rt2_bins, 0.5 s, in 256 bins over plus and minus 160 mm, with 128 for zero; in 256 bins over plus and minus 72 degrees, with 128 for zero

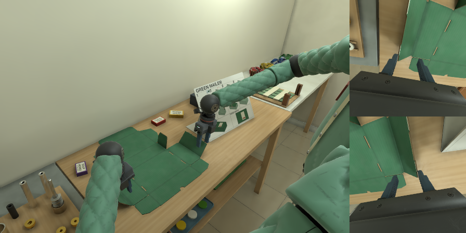R 584 -266 75, 3 10 -99, -21 -97 -10, 53. L 678 184 76, -1 -11 -99, -19 -98 11, 52. Base. Camera 211 551 770, 47 -71 -53, -83 -56 2

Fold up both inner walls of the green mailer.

0 137 168 136 146 124 128 138 120 88 136 110 132 128 139 128 128 128
